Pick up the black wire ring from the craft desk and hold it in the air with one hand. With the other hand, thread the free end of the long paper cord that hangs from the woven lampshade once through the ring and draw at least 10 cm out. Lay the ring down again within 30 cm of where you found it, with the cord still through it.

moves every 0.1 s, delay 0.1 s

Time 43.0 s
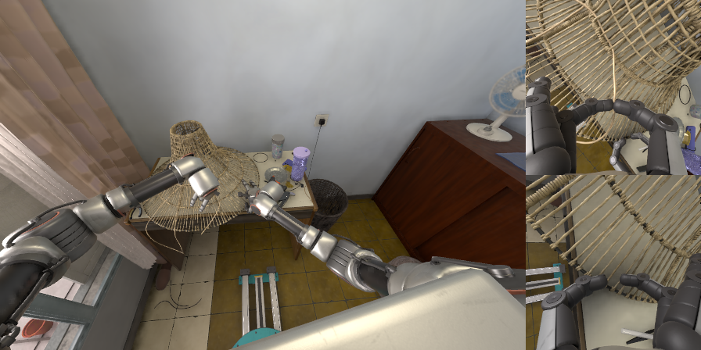C544 R481678391448576540499453588016t500483629i523602630m500516631r477602630e565634302 L442648384477580555552462577000t500509629i523409638m500494631r477410638e392588300 E486545

hold
Li500500499
hold
hold
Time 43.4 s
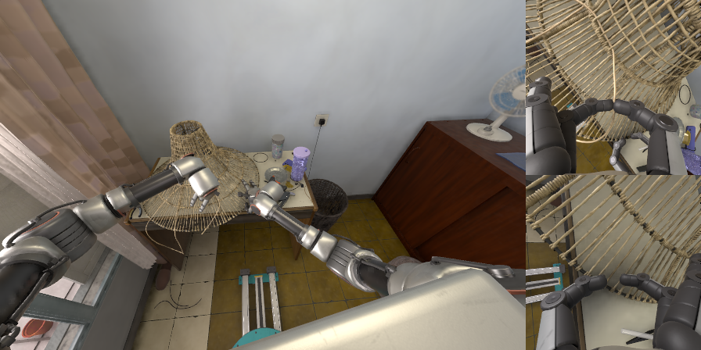C544 R481678391448576540499453588016t500482629i523602630m500516631r477602630e565634302 L442648384477580555552462577000t500509629i523410639m500494631r477409638e392588300 E486545

Li500499500
hold
hold
hold
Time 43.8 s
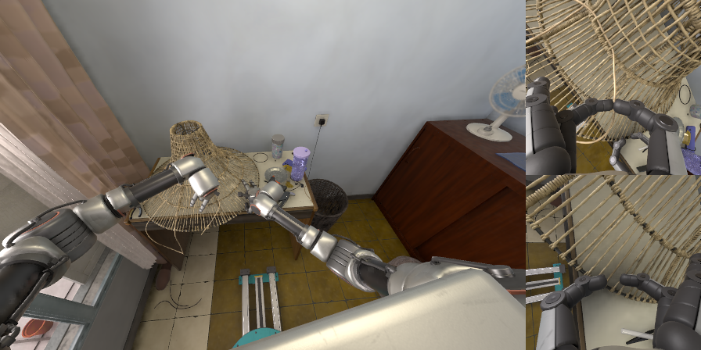C544 R481678391448576540499453588016t500482629i523602630m500516631r477602630e565634302 L442648384477580555552462577000t500509629i523409638m500494631r477409638e392588300 E486545

hold
hold
Li500500499
hold
hold
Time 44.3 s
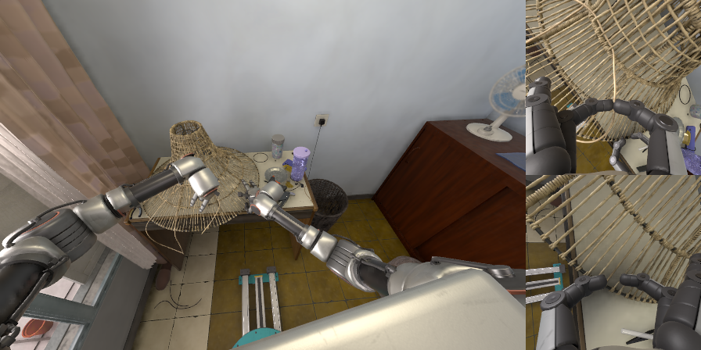C544 R481678391448576540499453588016t500482629i523602630m500516631r477602630e565634302 L442648384477580555552462577000t500509629i523409638m500494631r477409638e392588300 E486545

hold
R499502500t500498501 L509496493500500498500
R499503500 L519491484499500497500t500497498i500501501m500505497r500501500
L525488478499500497500t500496498i500502502r500502501
